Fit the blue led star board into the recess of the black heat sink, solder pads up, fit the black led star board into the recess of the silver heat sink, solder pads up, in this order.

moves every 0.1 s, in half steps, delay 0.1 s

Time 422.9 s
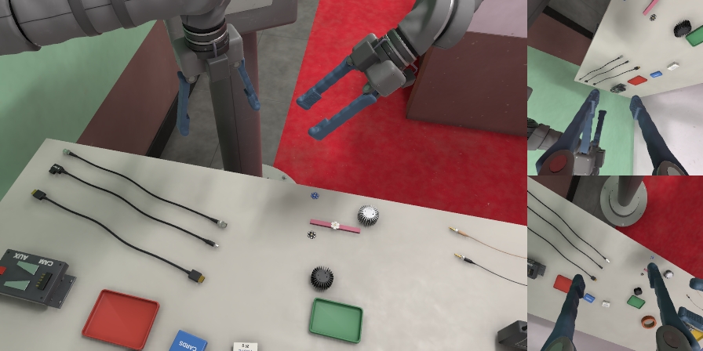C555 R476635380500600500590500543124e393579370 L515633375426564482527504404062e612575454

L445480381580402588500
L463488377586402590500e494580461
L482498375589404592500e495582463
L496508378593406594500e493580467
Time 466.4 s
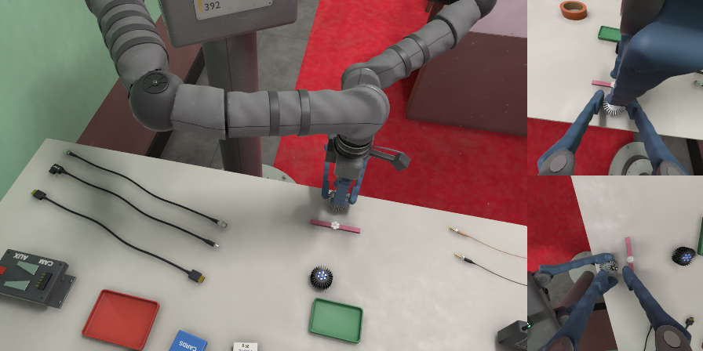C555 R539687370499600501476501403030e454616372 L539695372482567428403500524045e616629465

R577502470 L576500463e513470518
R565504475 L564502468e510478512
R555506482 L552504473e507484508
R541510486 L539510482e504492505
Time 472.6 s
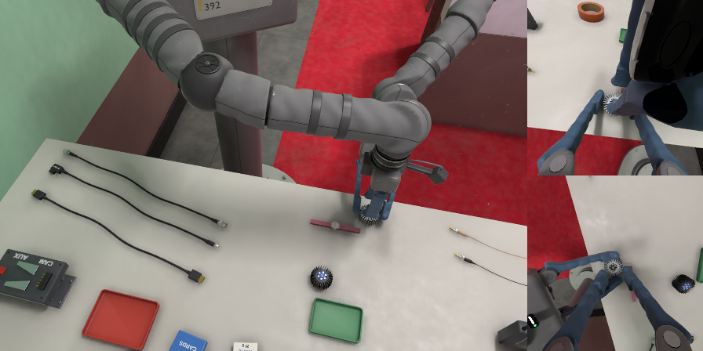C555 R554691365500600500476500403030e473616383 L555699364482567428403500524045e619624469

hold
R490480497 L500502500500498500518
R476458494
R450434492
R426424495503500499530
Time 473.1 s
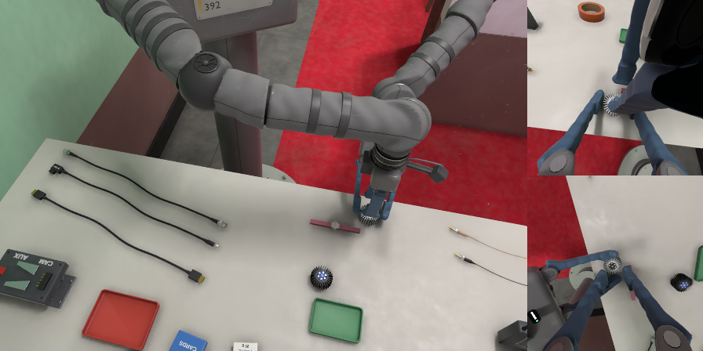C555 R553689365500600500476500403030e472615382 L555699364482567428403500524045e618624469

R402426502
R384436509
R374448515e371476441
R369454517e370482452 L499496502
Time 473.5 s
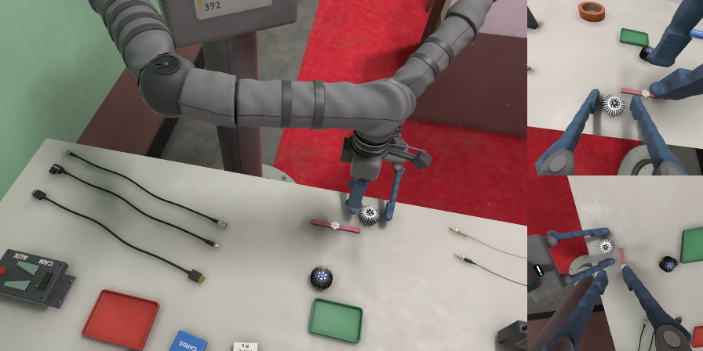C555 R541678364501600500476500403034e457609372 L555699364482567428403500524063e618624468

R365458519e370484459 L502482510
R367460520e375482468 L503464520
R379464520e385482478 L510438532
R394468517 L511416544
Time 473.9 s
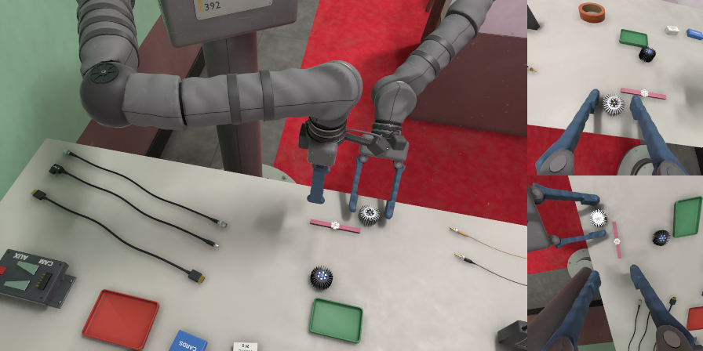C555 R521671367501600500476500403060e437606365 L555697365482567428403500523063e619623470

R417476513 L512402549
R439482509 L511398551
R463490505501500503500 L510404546
L508416540
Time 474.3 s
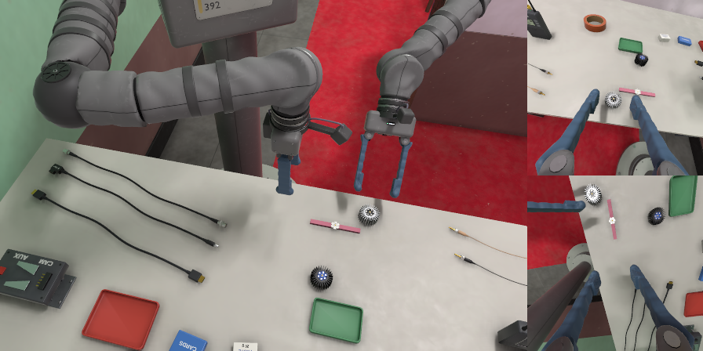C555 R507667369501600500476500403060e423604363 L557684372483567428403500523063e622615478

L506434532
L504452522
L501470514
hold
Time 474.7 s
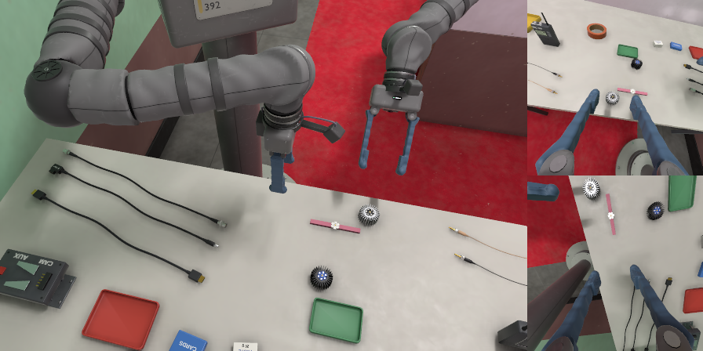C555 R505666370500600500476500403060e421603363 L558672378483567428403500523063e624610485

L501494503
hold
hold
hold
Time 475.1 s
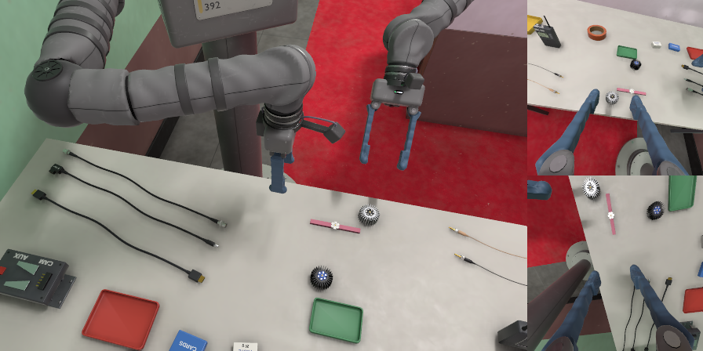C555 R505666370500600500476500403060e421603363 L558670378483567428403500523063e624609486

hold
hold
hold
hold
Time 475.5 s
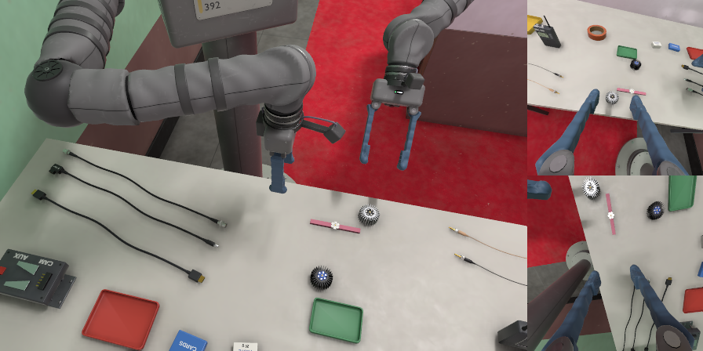C555 R505666370500600500476500403060e421603363 L558670378482567428403500523063e624609486

hold
hold
hold
hold
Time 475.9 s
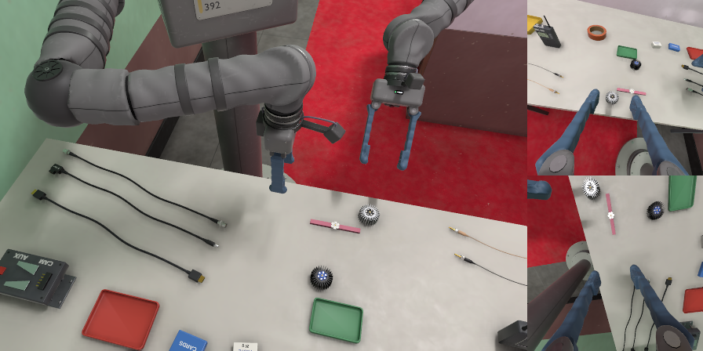C555 R505666370500600500476500403060e421603363 L558670378483567428403500523063e624609486

done
